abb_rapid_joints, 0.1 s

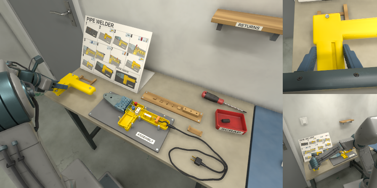R joints -44 16 38 106 -57 59 -83, 312 462 64, 62 13 -77, 21 -98 0, 53. Torso joints 253. Camera 192 -193 567, 49 46 -74, 67 -74 -3
MoveAbsJ [-43.6,15.9,37.7,105.8,-56.6,58.6,-82.8], vmax, fine, tool0;
g_MoveTo 53.1;
Set_torso [253.3];

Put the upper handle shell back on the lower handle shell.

MoveAbsJ [-40.2,8.9,38.7,107.8,-50.6,58.3,-88.7], vmax, fine, tool0;
g_MoveTo 46.4;
